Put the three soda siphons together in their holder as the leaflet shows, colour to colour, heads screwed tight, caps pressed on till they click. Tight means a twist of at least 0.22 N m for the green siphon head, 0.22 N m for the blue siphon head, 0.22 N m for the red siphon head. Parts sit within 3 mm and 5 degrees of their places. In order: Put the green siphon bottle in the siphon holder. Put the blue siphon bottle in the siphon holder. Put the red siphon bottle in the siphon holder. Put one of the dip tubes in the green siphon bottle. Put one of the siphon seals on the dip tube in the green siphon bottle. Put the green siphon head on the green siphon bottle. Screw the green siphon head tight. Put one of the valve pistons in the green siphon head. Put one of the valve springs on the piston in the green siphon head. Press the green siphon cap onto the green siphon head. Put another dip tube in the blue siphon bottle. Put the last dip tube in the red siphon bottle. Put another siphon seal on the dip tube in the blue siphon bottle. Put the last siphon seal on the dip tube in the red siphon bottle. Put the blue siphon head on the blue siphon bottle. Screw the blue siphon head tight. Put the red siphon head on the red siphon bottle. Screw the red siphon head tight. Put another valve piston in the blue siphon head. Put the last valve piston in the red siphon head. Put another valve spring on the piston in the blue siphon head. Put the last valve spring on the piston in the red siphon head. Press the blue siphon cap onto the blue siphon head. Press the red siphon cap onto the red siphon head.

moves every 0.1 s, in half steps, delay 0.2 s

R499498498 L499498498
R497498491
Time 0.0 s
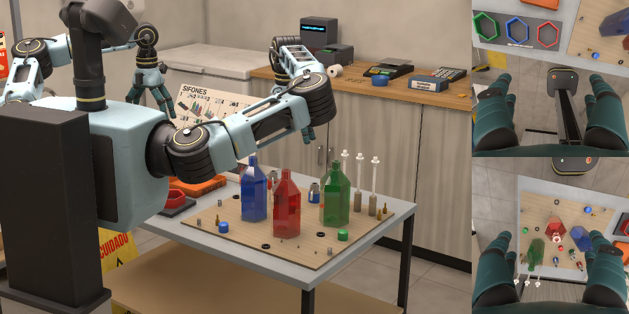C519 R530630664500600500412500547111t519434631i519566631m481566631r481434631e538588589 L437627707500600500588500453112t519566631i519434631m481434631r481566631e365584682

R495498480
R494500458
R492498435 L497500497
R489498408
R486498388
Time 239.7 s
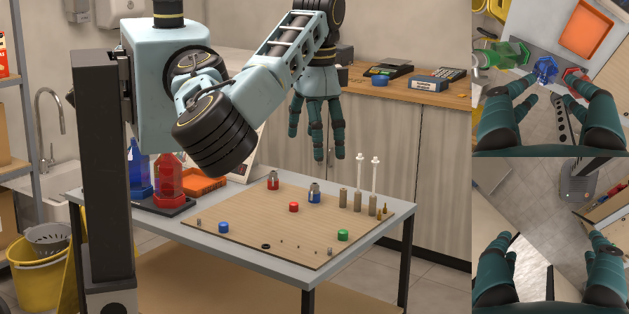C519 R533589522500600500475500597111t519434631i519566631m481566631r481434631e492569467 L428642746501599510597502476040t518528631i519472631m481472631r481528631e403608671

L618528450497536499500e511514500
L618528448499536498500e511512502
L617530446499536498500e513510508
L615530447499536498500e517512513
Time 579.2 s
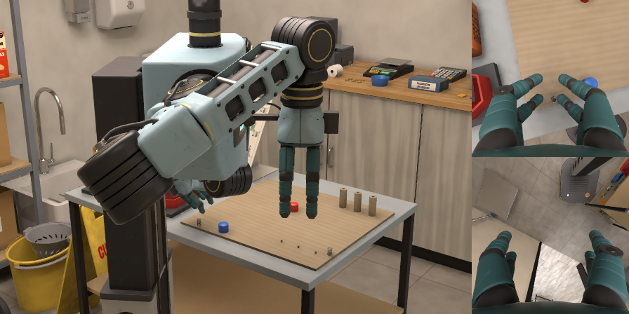C519 R523594479500600500511500599111t519434631i519566631m481566631r481434631e465574443 L472693695546582534560500420023t518519631i519481631m481481631r481519631e494642617

L501528496
L499520498
L500514500
hold
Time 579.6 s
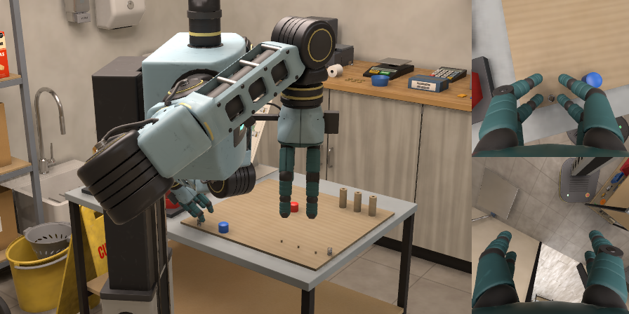C519 R523594479500600500511500599111t519434631i519566631m481566631r481434631e465574443 L472699694546582535560500420023t518519631i519481631m481481631r481519631e495642617

hold
hold
Lt500494500i500505500m500504500r500495500
hold
Lt500494500i500505500m500504500r500495500
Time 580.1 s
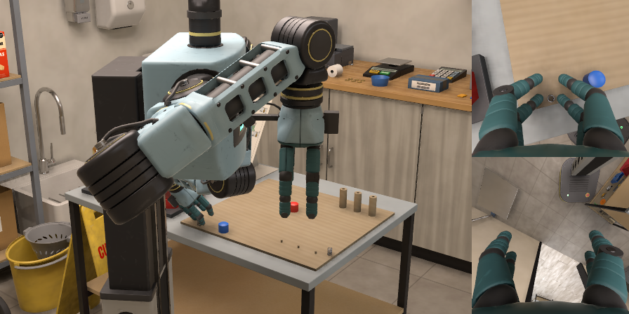C519 R523594479500600500511500599111t519434631i519566631m481566631r481434631e465574443 L472700694546582535560501420022t518519631i519481631m481481631r481519631e495642617

Lt500494500i500505500m500504500r500495500
Lt500494500i500505500m500504500r500495500
Lt500494500i500505500m500504501r500495500
Lt500494500i500505500m500499500r500499500
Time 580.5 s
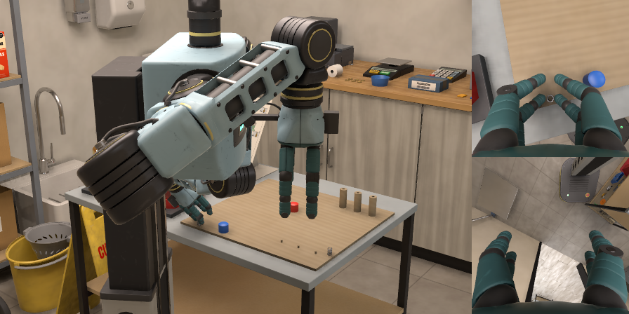C519 R523594479500600500511500599111t519434631i519566631m481566631r481434631e465574443 L472700694546582535560501420008t518511632i519487631m481486631r481513631e495642617

Li500505500m500499500
Li500505500
Lt500497498i500504498m500506498r500494498
Lt500496497i500504497m500508497r500492497
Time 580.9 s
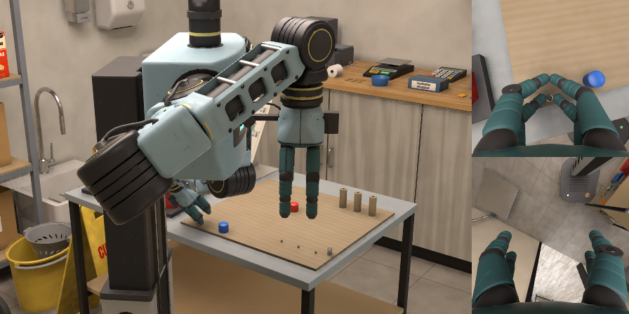C519 R523594479500600500511500599111t519434631i519566631m481566631r481434631e465574443 L472700694546582535560501420000t518505632i519492632m481485631r481512632e495642617

L502500499t500496498m500507498
Li500504498
Lr500494498
L501502502
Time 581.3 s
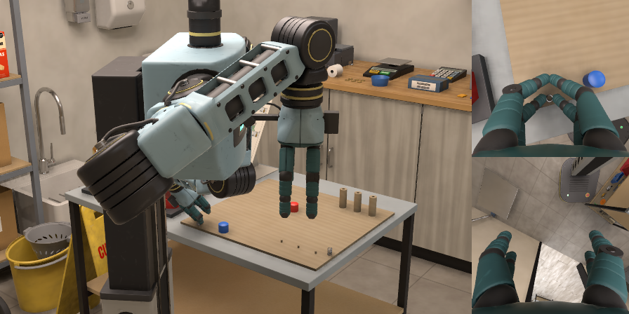C519 R523594479500600500511500599111t519434631i519566631m481566631r481434631e465574443 L472700694546582535560501420000t518505631i519492631m481487631r481511631e495642617

hold
Lm500506498
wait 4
Lt500498498i500504498
hold
L501498502t500498499
L501494502
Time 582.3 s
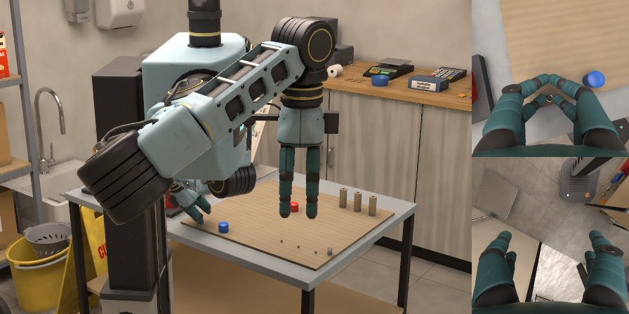C519 R523594479500600500511500599111t519434631i519566631m481566631r481434631e465574443 L472700694546582535560501420000t518505630i519492631m481487631r481511631e495642617

L501484502
L499472503
L494452506
L489434512500498500500
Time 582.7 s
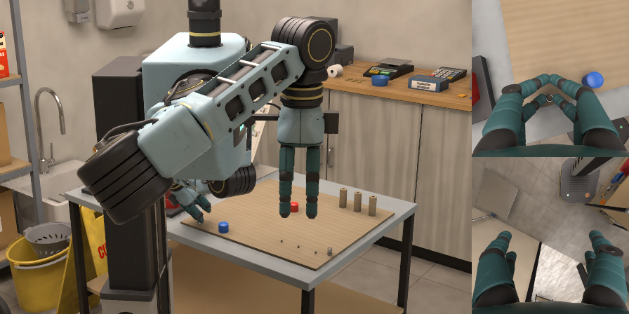C519 R523594479500600500511500599111t519434631i519566631m481566631r481434631e465574443 L473698694546582534560500420000t518505631i519492630m481487631r481511631e495642616

L483414523499496498500
L475398532499494498500
L468386541499492498500i500503499e450502526
L463380547500492500500e422494519
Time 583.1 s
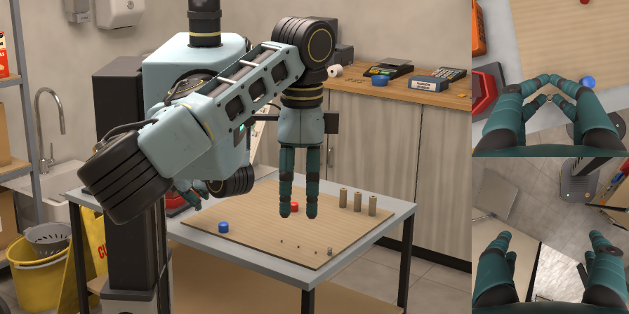C519 R523594479500600500511500599111t519434631i519566631m481566631r481434631e465574443 L470685697545582535561500421000t518505631i519492630m481487631r481511631e493642618

L462376549500492500500e399486514
L462374549502492499500e384474515
L462374549501492497500e378464519
L460376550501490497500e375452525
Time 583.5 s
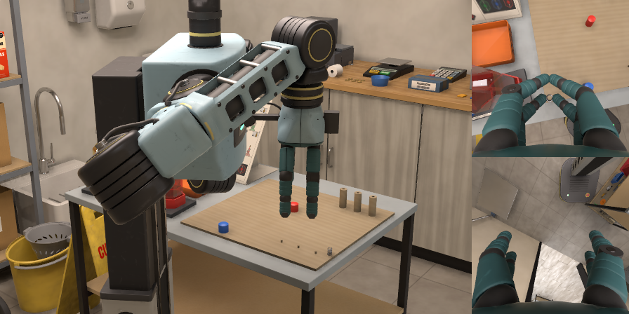C519 R523594479500600500511500599111t519434631i519566631m481566631r481434631e465574443 L464665704543582537565501424000t518505631i519492631m481487631r481511631e479640621

L456380556499490498500e373440530
L453384559501488497500e376426533
L447392567502488499500t500498499e385416540
L441404574502486499500e408420553
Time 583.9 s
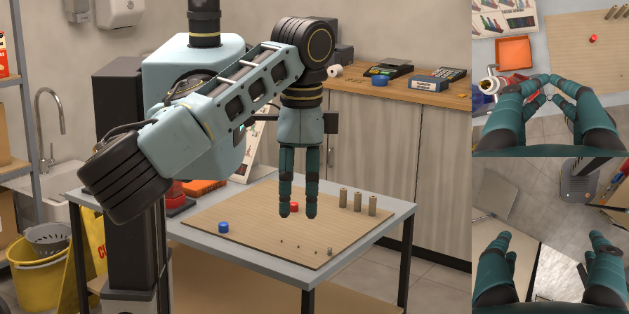C519 R522594479500600500511500599111t519434631i519566631m481566631r481434631e465574443 L457644713541582540569500428000t518505631i519492631m481487631r481511631e458631626

L434424583502484499500
L428442591502482499500
L422464599502480499500
L418482605500478500500
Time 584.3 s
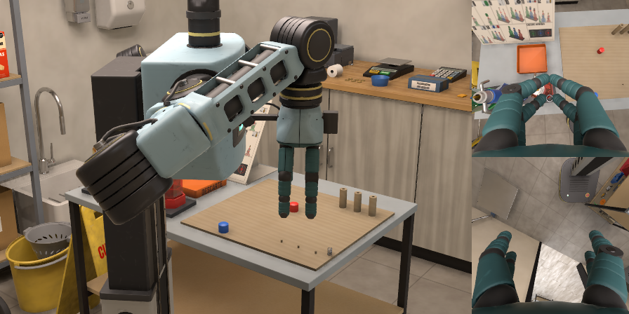C519 R522594479500600500511500599111t519434631i519566631m481566631r481434631e465574443 L446631726538582543575500434000t518505631i519492631m481487631r481511631e445619637

L415498608501478502500e494450593
L416510606501478502500
L425518594503480503500
L439522579501482504500
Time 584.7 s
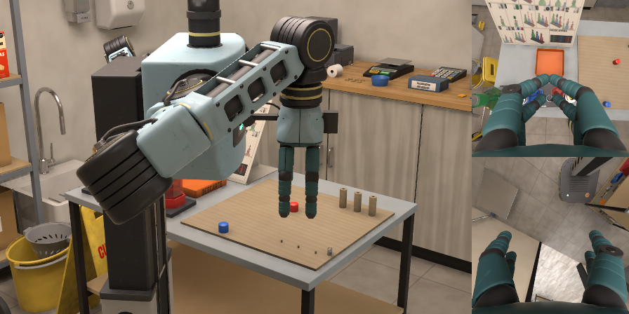C519 R522594479500600500511500599111t519434631i519566631m481566631r481434631e465574443 L434628742535582546581499442000t518505631i519492631m481487631r481511631e443612648

L456522556501486504500
L472518535501490504500
L483514519
hold
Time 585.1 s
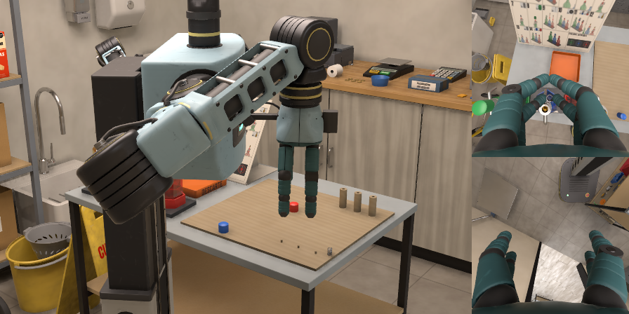C519 R522594480500600500511500599111t519434631i519566631m481566631r481434631e465575443 L424632755530582549586499449000t518505631i519492631m481487631r481511631e444602662

L497504503
L499502503
L501502502500498500500
hold
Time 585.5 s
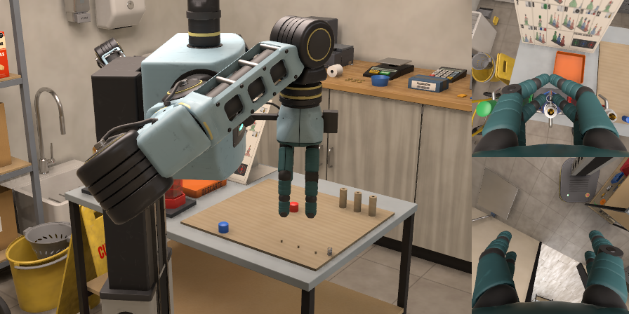C519 R522594480500600500511500599111t519434631i519566631m481566631r481434631e465575443 L423633756529582550587500450000t518505631i519492631m481487631r481511631e444601663

hold
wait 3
L503498497
hold
hold
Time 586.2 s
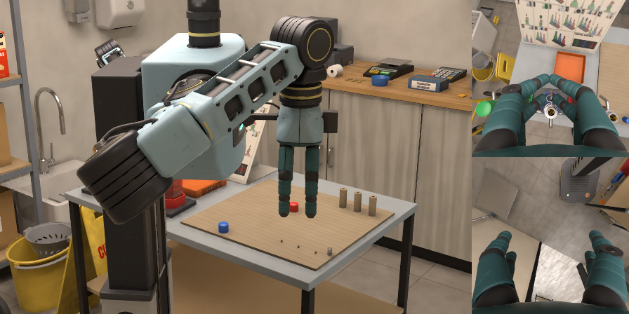C519 R522594480500600500511500599111t519434631i519566631m481566631r481434631e465575443 L423634756528582550587500451000t518505631i519492631m481487631r481511631e444601663

hold
hold
L501500496
L499500490
L495502480
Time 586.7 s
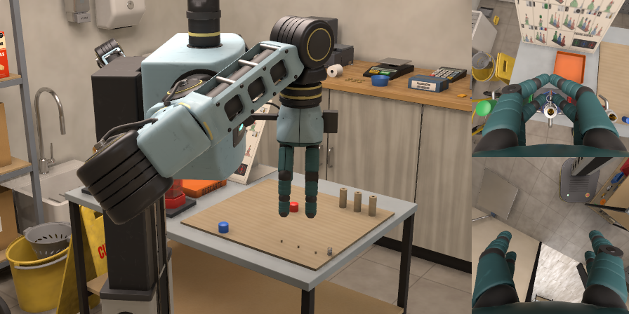C519 R522594480500600500511500599111t519434631i519566631m481566631r481434631e465575443 L423633756528582550587500451000t518505631i519492631m481487631r481511631e444602663

L493502473501500502500
L489506468
L489508470
L491510475
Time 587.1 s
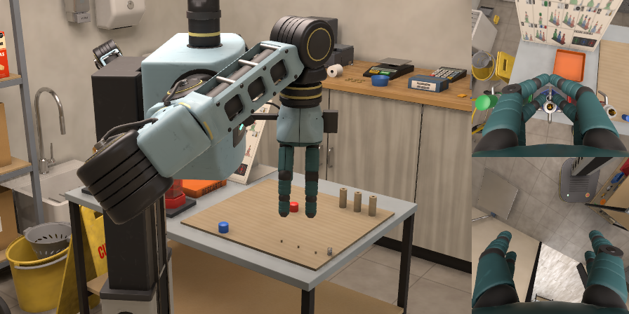C519 R522594480500600500511500599111t519434631i519566631m481566631r481434631e465575443 L421634752528582550587501451000t518505631i519492631m481487631r481511631e443604660

L496508482
L499506490
L501504496
hold
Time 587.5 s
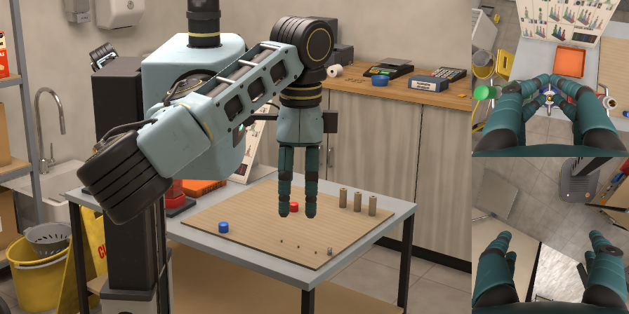C519 R522594479500600500511500599111t519434631i519566631m481566631r481434631e465575443 L420635749528582550587501451000t518505631i519492631m481487631r481511631e443606657

hold
L502500499
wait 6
L501502502
L501504502
L501506502
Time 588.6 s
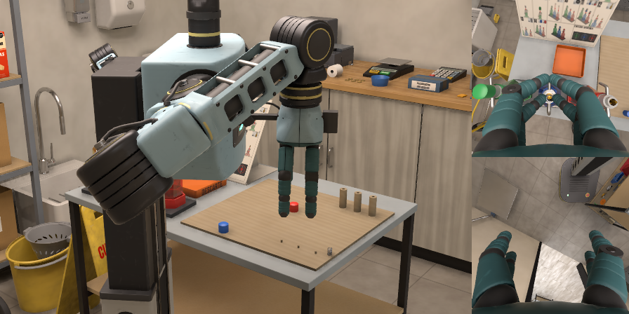C519 R522594480500600500511500599111t519434631i519566631m481566631r481434631e465575443 L420636749528582550587500451000t518505631i519492631m481487631r481511631e443606657

L503508501
L502510499
L502510499
L502508499
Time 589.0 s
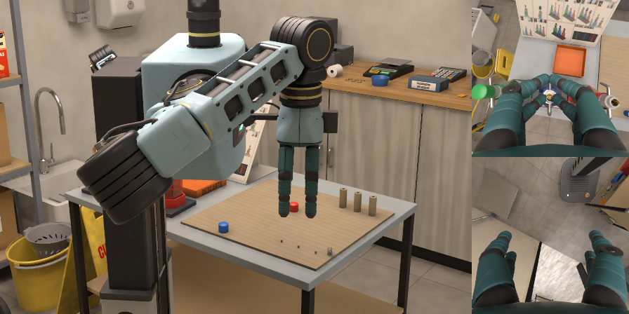C519 R522594480500600500511500599111t519434631i519566631m481566631r481434631e465575443 L420637749528582550587500451000t518505631i519492631m481487631r481511631e443606657

L502508499
hold
L502504499
L502504499
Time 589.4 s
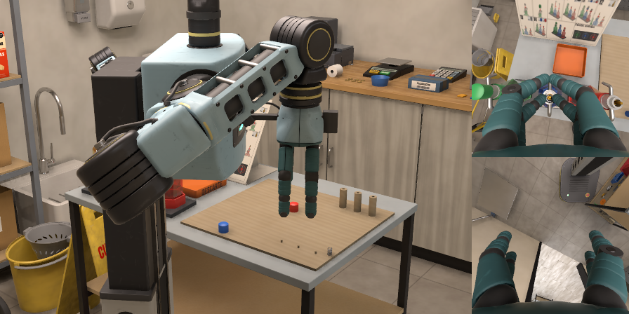C519 R522594480500600500511500599111t519434631i519566631m481566631r481434631e465575443 L420639749528582550587500451000t518505631i519492631m481487631r481511631e443606657

hold
L502504499
L502506499t500499499
L502508499
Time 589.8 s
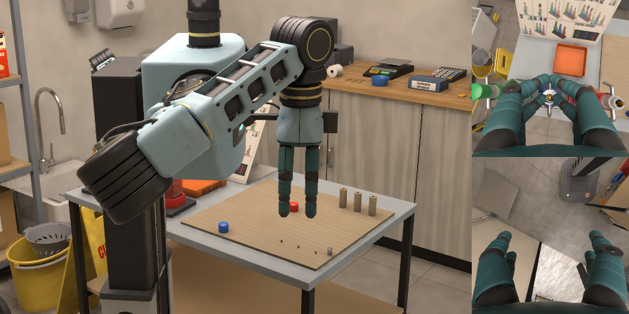C519 R522594480500600500511500599111t519434631i519566631m481566631r481434631e465575443 L420639749528582550587500451000t518505631i519492631m481487631r481511631e443607657

L502508499
L502506499
Lt500498499
hold
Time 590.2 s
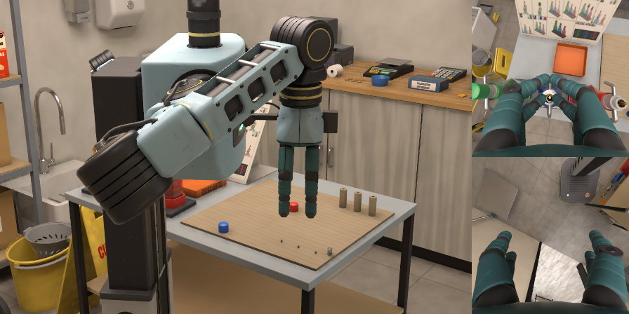C519 R522594480500600500511500599111t519434631i519566631m481566631r481434631e465575443 L420641749528582550587500451000t518505630i519492630m481487631r481511631e443607657

hold
hold
hold
hold
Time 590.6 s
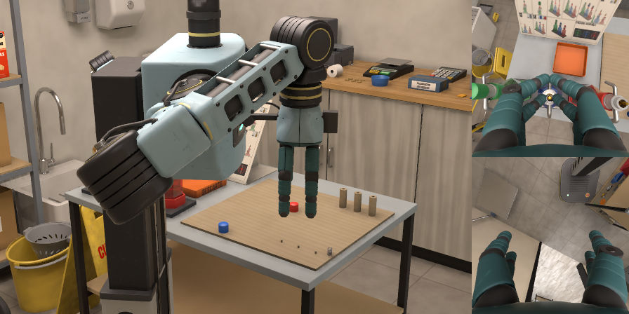C519 R522594480500600500511500599111t519434631i519566631m481566631r481434631e465575443 L420641749528582550587500451000t518505630i519492630m481487631r481511631e444607657

hold
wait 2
Lt500502500i500499499m500503499r500497498
Lt500509500i500493500m500498499r500504499
Lt500514501i500489501m500495500r500508500
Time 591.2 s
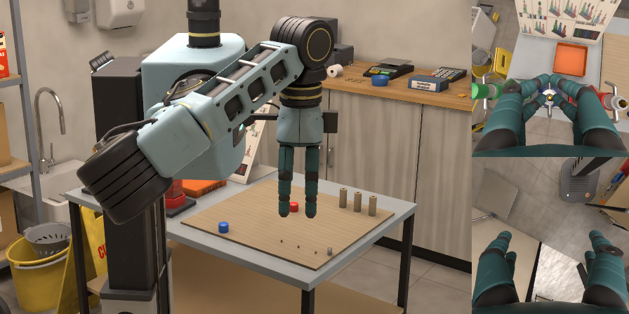C519 R522594480500600500511500599111t519434631i519566631m481566631r481434631e465575443 L420641749528582550587500451000t518506630i519492630m481487631r481511631e444607657

Li500490501m500494500r500508500
hold
Lt500502500m500498500r500502500
Li500499500
